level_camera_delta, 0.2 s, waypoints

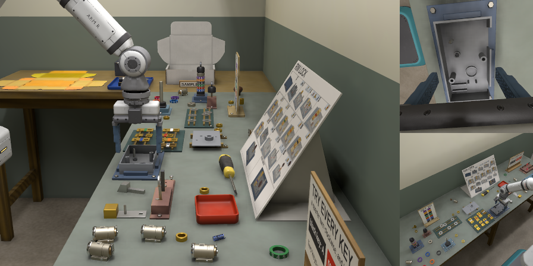R -159 397 1173, 0 100 1, 100 0 -1, 94. Base. Camera 452, 0 29 96, 100 0 0

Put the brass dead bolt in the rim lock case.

R496483452500499500460
